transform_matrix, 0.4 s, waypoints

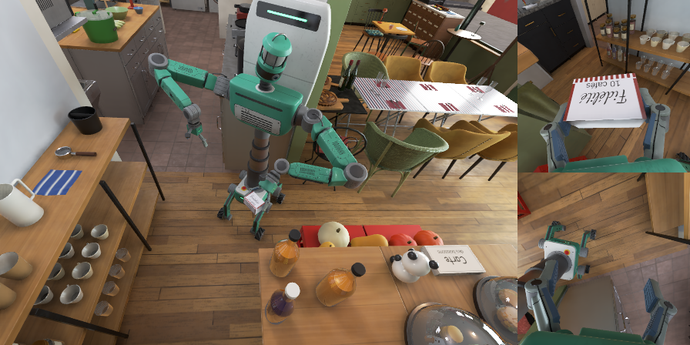R 296 -298 395, -1 0 -100, 0 -100 0, 116. L 521 233 441, 83 -18 -53, -21 -98 0, 95. Base. Camera 1060 460 1327, -61 -26 -75, -48 87 9
right matrix: 1.000 0.000 -0.008 0.296 0.000 -1.000 0.001 -0.298 -0.008 -0.001 -1.000 0.395; gripper: 0.116
left matrix: 0.522 -0.208 0.827 0.521 -0.108 -0.978 -0.178 0.233 0.846 0.003 -0.533 0.441; gripper: 0.095
base: 0.000 0.000 0.000

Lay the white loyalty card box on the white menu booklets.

left matrix: 0.526 -0.186 0.830 0.617 -0.097 -0.983 -0.159 0.226 0.845 0.003 -0.535 0.581; gripper: 0.089
